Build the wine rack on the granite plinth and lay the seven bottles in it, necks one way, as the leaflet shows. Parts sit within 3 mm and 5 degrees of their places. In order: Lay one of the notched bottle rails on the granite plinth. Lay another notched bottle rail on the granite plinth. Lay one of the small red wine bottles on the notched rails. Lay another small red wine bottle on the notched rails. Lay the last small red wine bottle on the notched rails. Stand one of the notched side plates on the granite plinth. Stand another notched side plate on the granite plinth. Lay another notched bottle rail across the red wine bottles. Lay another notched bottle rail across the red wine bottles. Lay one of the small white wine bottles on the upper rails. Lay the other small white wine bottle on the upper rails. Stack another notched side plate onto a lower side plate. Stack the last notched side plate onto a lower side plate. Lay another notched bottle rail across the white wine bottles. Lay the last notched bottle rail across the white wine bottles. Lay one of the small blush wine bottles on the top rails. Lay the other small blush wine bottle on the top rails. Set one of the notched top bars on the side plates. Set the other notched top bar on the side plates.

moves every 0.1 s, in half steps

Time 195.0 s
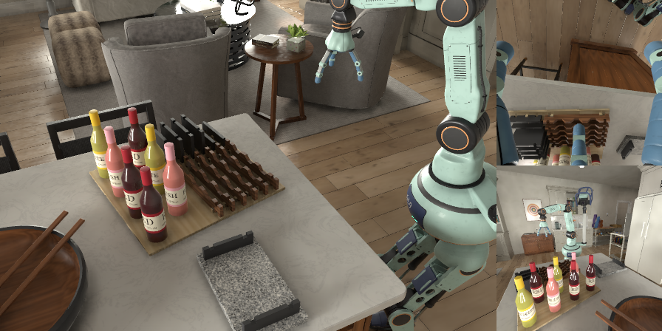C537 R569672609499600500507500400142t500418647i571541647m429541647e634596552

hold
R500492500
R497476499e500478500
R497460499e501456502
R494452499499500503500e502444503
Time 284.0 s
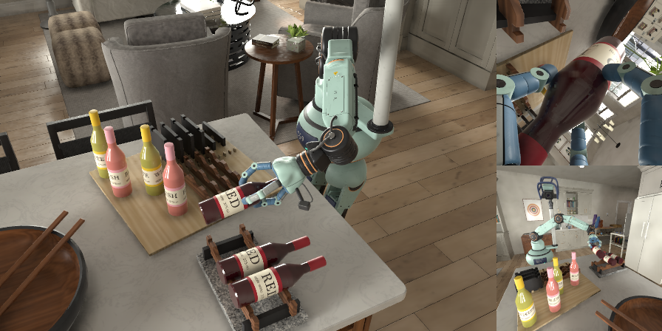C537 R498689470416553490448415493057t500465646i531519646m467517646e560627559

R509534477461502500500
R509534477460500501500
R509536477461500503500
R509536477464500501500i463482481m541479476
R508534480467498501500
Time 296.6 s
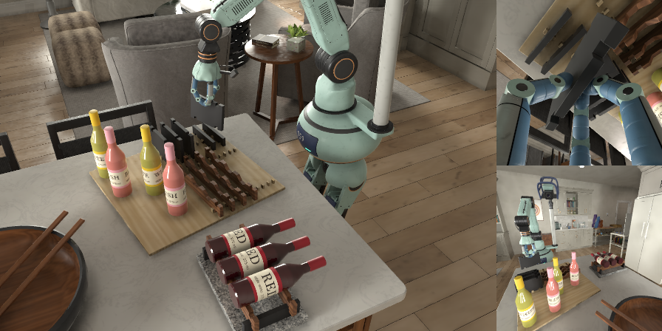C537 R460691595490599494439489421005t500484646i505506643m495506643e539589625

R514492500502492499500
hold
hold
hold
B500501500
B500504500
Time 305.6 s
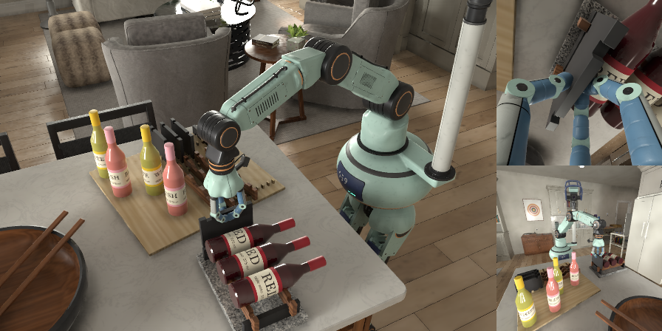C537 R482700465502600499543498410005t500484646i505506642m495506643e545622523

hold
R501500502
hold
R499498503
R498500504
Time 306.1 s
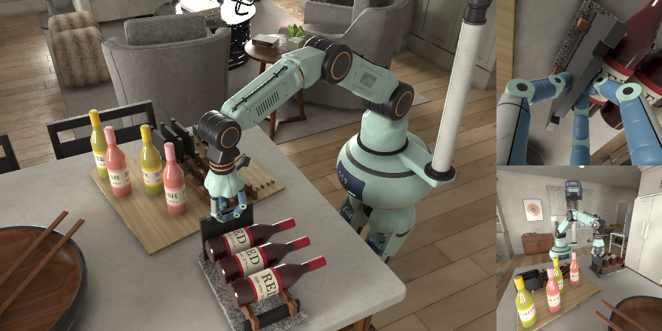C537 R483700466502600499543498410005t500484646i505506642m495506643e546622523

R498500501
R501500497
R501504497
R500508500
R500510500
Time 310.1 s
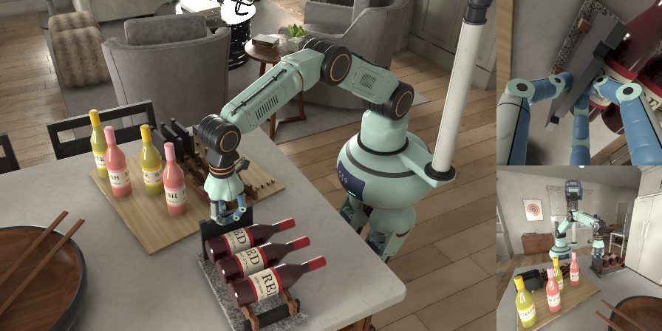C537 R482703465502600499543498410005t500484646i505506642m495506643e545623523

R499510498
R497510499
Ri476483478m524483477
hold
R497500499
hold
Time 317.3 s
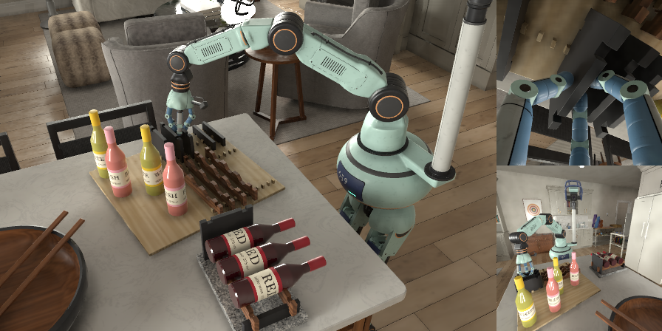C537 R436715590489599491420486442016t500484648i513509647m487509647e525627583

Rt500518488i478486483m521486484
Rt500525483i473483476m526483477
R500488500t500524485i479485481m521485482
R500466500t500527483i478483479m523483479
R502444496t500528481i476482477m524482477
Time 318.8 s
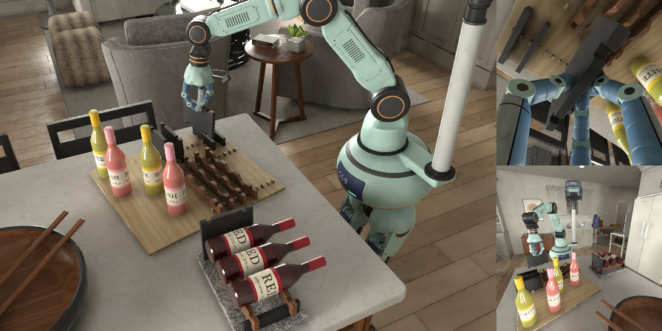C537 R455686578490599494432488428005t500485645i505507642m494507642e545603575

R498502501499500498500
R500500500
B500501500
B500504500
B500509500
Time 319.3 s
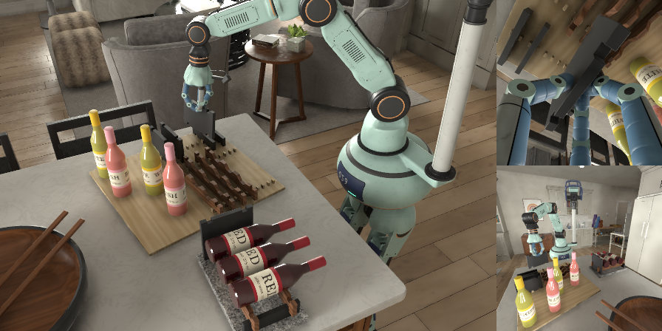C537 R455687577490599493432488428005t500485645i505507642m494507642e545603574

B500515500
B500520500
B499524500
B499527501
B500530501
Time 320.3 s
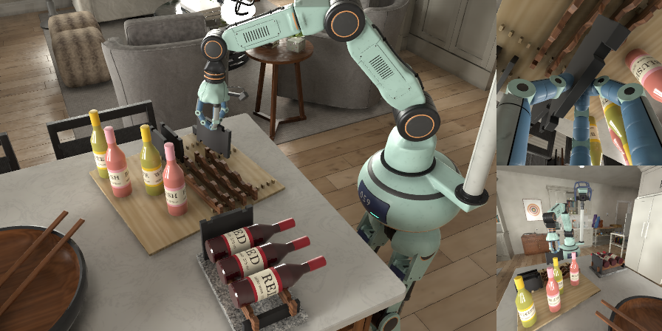C537 R469687548490599493432488428005t500485645i505507642m494507642e558603547

B500537501
B500535501
B500533500
B499530500
B499527500
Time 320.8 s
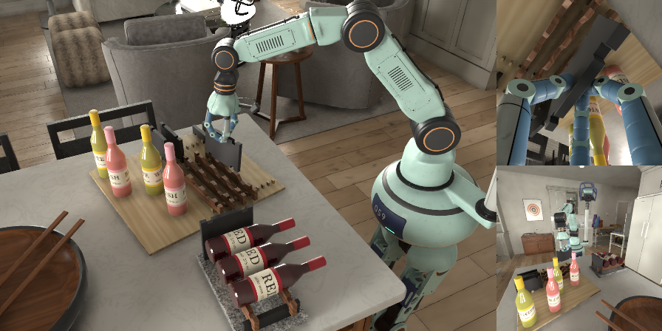C537 R477687532490599493432488427005t500485645i505507642m494507642e567603531

B500524501
B500520500
B500515500
B500510500
B500505500
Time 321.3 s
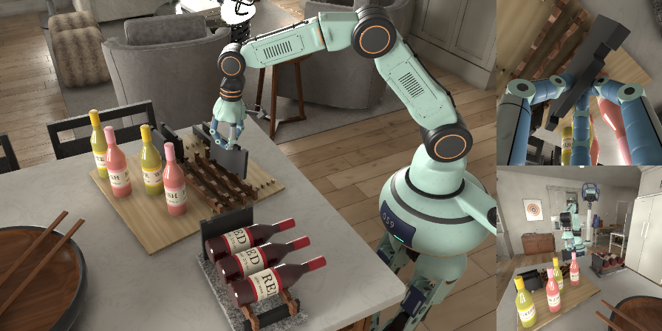C537 R481686524490599493432488427005t500485645i505507642m494507642e571603522

hold
hold
R511492480500492500500
R523486455503484501500
R533478431504478499500
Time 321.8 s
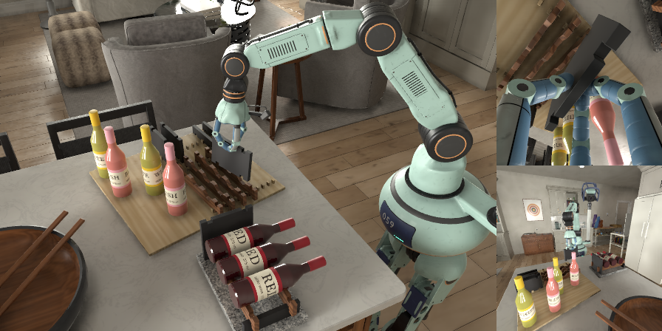C537 R484685518491599494438489422005t500485645i505507642m494507642e573601520

R537474416504472499500
R540472407506470498500
R542472403506468498500
R541472401504466499500
R540472400503468498500
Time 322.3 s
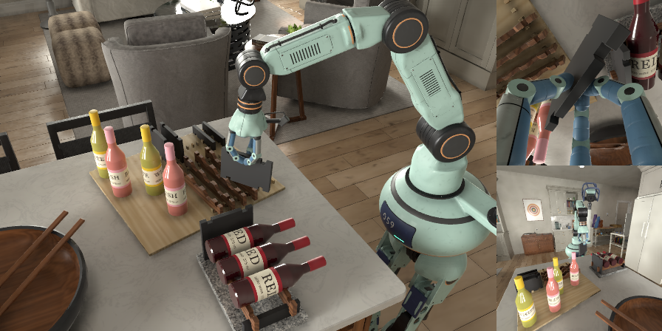C537 R495677492493600497464494407005t500485645i505507642m494507642e583595510

R539474398503468498500
R536476397503466498500
R535478399503466498500
R532480398503468498500
R528484396503468498500
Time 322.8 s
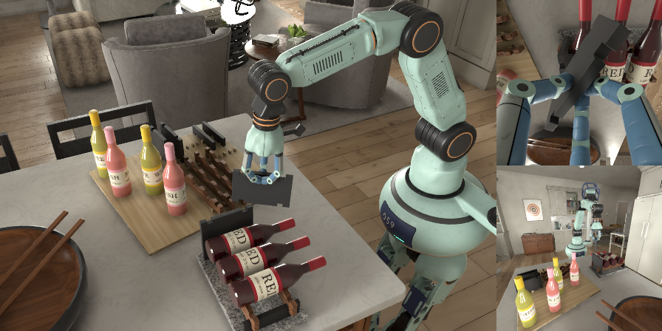C537 R505671464495600499494499400005t500485645i505507642m494507642e587595501

R526488393503468498500
R519492390503468498500
R513496389503470498500
R506504389502470496500
R501512392502472496500
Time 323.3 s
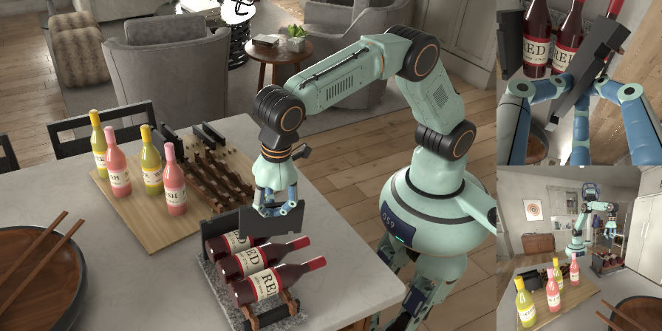C537 R510670434497600502523502403005t500485645i505507642m494507642e582602486

R498522392502472499500
R498534395502474499500
R498548412501478497500
R497560432501484497500
R497556461500490500500
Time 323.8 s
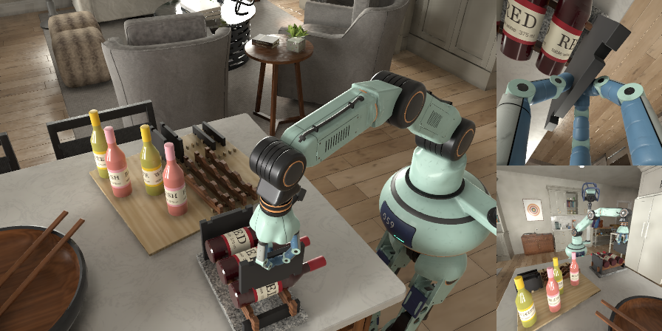C537 R509682411499600504542504409005t500485645i505507642m494507642e574620469

R499546481
R499524496
hold
hold
hold
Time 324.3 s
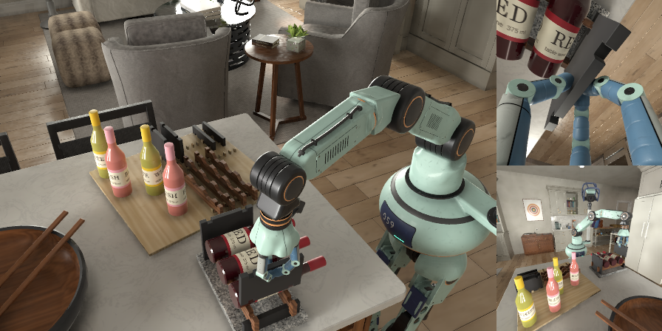C537 R509687409498600503543504410005t500485645i505507642m494507642e573622467

R501510502496498498500
R501524502494496495500
R499532503494496495500
R501536502495496496500
R501532502
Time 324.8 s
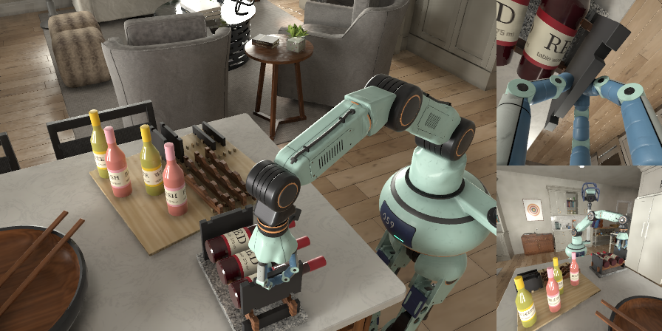C537 R509695410502600499545498411005t500485645i505507642m494507642e572622469

R500524500
R500512500
hold
hold
hold
R502500499
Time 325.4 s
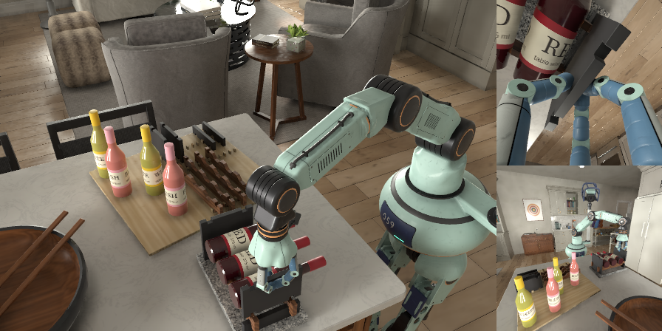C537 R509697410502600499546498411005t500485645i505507642m494507642e572622469

R502502499
R502502499503500501500
hold
hold
R500504500
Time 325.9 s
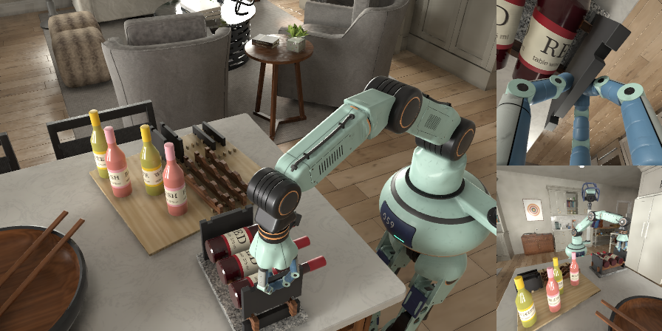C537 R510697410502600500546499411005t500485645i505507642m494507642e572623468

R500508500
R500510500
R500510500
R500510500
R500508500
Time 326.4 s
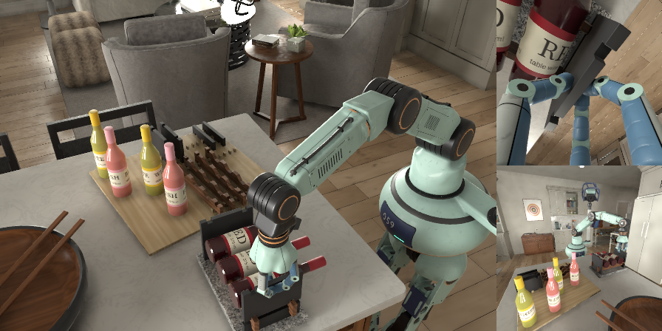C537 R510700409502600500546499411005t500485645i505507642m494507642e572623468

R500508500
R500508500
R500500500
Rt500529481
hold
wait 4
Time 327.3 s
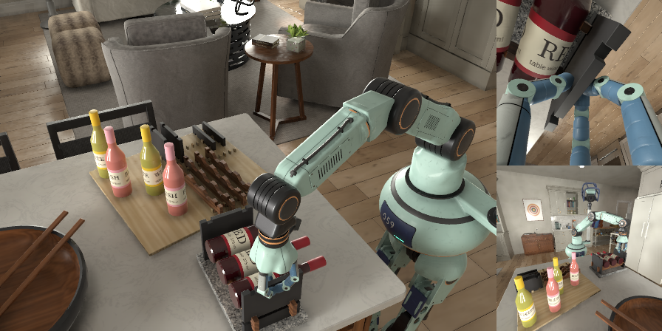C537 R510700410502600500546499411005t500485645i505507642m494507642e572623468

R498498504497500499500
R498500504
R497500502
R499500498
R501500497
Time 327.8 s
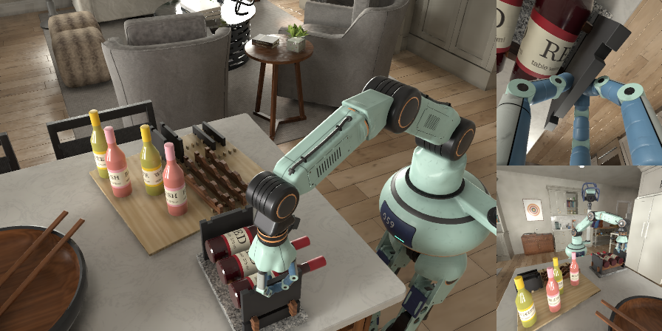C537 R509700410502600499546498411005t500485645i505507642m494507642e572623468

R501502497
R503500498
hold
R503500501
R501500502
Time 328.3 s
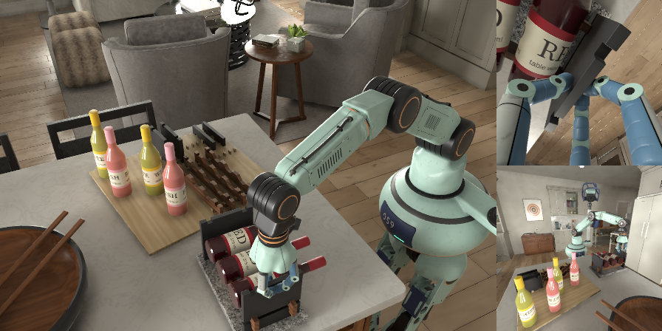C537 R510701410502600499545498411005t500485645i505507642m494507642e572623468

R499500503
hold
hold
R499504498
R499508498
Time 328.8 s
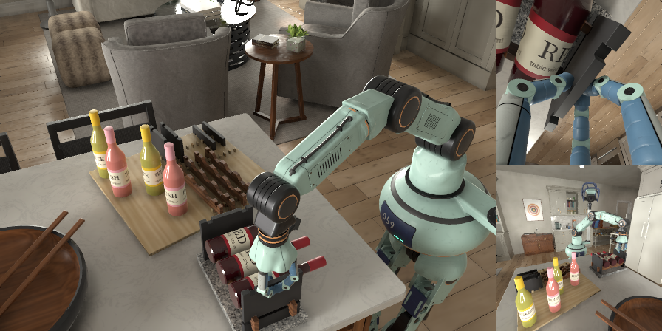C537 R510701410502600499546498411005t500485645i505507642m494507642e572623468

R500510500
R500510500
R500510500
R500510500
R500500500
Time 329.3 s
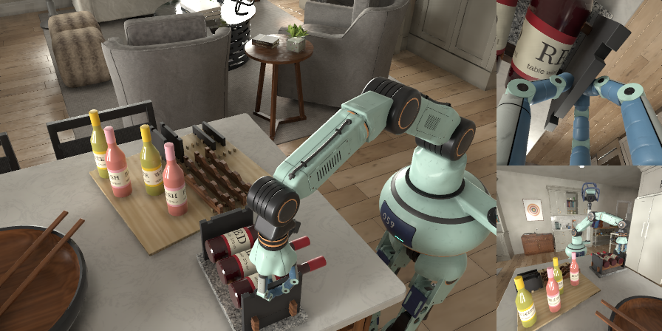C537 R510703410502600499546498411005t500485645i505507641m494507642e572624468

hold
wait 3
Rt500522488i482486485m519486485
Rt500507497i494496496m506496496
Rt500499500i501501500m499501500
Rt500497499i503502500m497502500
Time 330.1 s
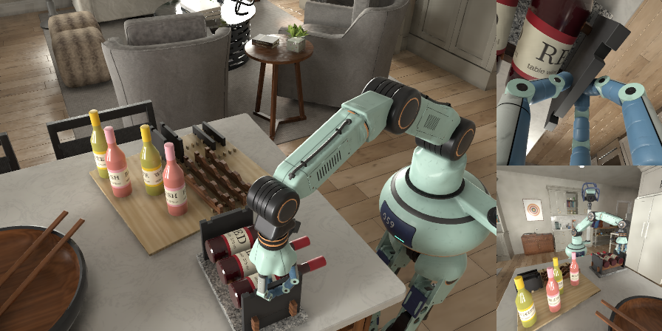C537 R510703410502600499545498411009t500483646i506508642m493508642e572623468

Rt500497499
hold
Rt500499500i501500500m499500500
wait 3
R500478500t500498501i505502502m495502502
R499456506500502500500t500497501i509502503m492502503
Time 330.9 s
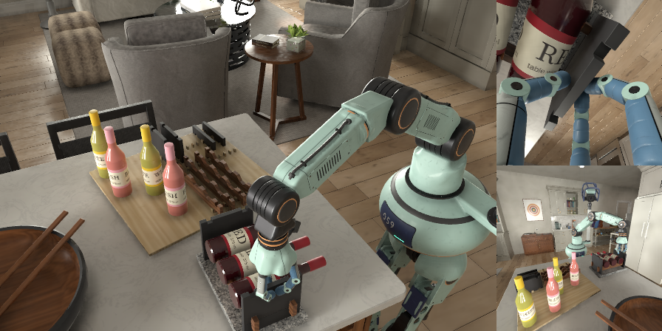C537 R509701410502600499545498411014t500480645i509509642m490509642e572623468

R499456534500508500500t500496501i510502504m491502504
R500472568500516500500i508502503m493502503
R500482592500522500500i505501502m495501502
R501492604502526499500m497501501
R500496607502528499500
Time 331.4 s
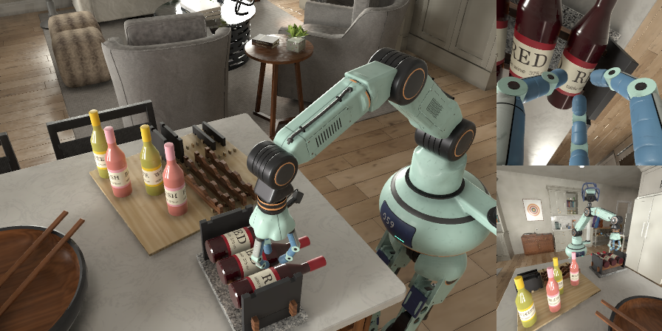C537 R509694428501600498531498405030t500477646i519512646m480511646e576610480

R500498607502526499500i501500500
R503498610502526499500
R504498609503526501500
R505498606503524501500
R507498605502522499500
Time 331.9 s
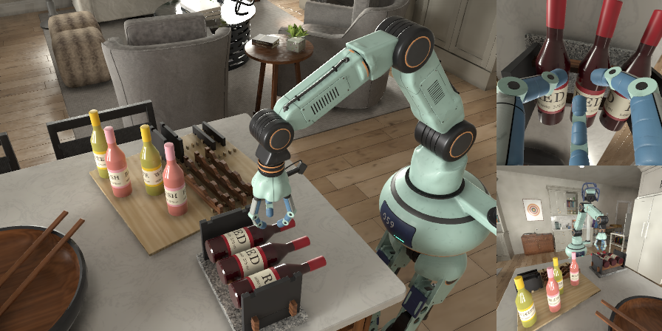C537 R510694457501600499507498400031t500476646i520512646m480512647e582599495

R505500606502522499500
R500504607503524501500
R489512604503528501500
R478520602502532499500
R472524600502536499500
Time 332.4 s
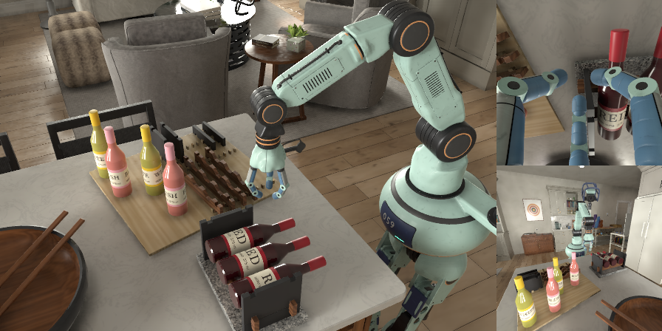C537 R508696486501600499482499402031t500476646i520512646m480512647e583596506

R466526596503536501500
R464528595503536501500
R461530595503536501500
R458530594501538502500
R459530592501538502500
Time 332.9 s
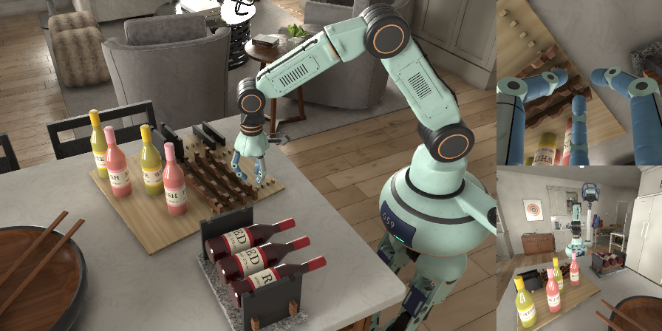C537 R498703510501600499453500412031t500476646i520512646m480512647e574601515

R460530590501536502500
R460530590503536501500
R462530587503534501500
R466528577501530502500
R474524557501524502500
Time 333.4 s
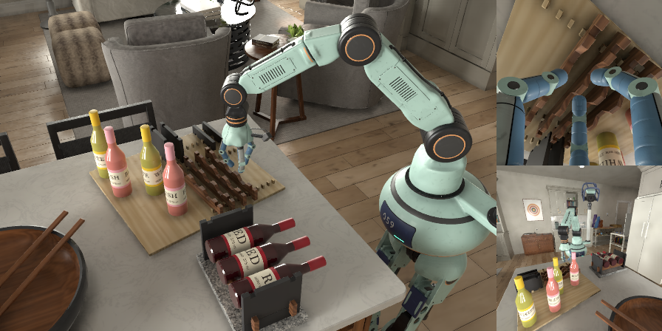C537 R487712536501600499424500435031t500476646i520512646m480512647e564610525

R483518539501516502500
R492510520501508502500
hold
hold
hold
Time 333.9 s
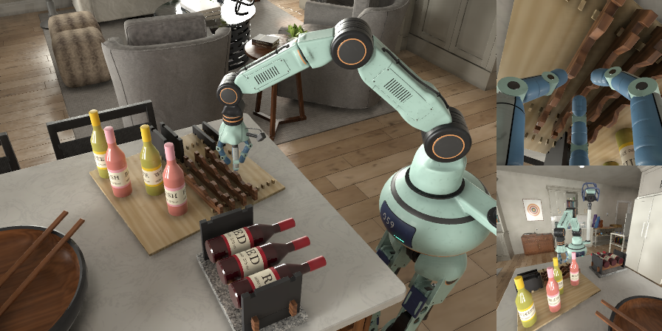C537 R484714541500600500419500441031t500476646i520512646m480512647e561613528

R495520503
R492542506503502501500
R493554505
R497556499
R500548500
